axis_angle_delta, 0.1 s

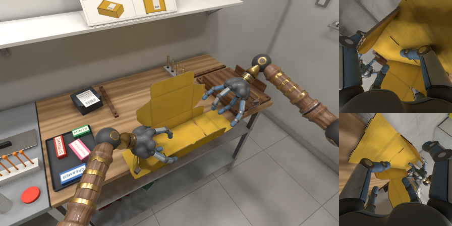R 723 -212 949, -3 72 -70, -2 70 72, 56, tips 0 -33 179, 102 0 179, 0 43 179, -102 0 179. L 709 94 889, 3 -77 -63, -2 63 -77, 54, tips 0 31 177, 88 1 178, 0 -42 179, -94 -3 178. Base. Camera 263 338 1607, 60 -36 -72, -49 -87 3

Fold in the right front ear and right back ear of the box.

right position: 0.0 1.0 -1.4; rotation: -0.96 0.02 0.27 1.9; gripper: 5.6; thumb: 0.0 0.0 0.0; index: 0.0 0.0 0.0; middle: 0.0 0.0 0.0; ring: 0.0 0.0 0.0
left position: 0.0 0.0 -0.3; rotation: -0.66 0.72 0.21 0.3; gripper: 6.5; thumb: 0.0 1.1 0.4; index: -1.1 0.0 0.1; middle: 0.0 0.0 0.0; ring: 0.9 0.0 0.1
base: 0.0 0.0 0.0
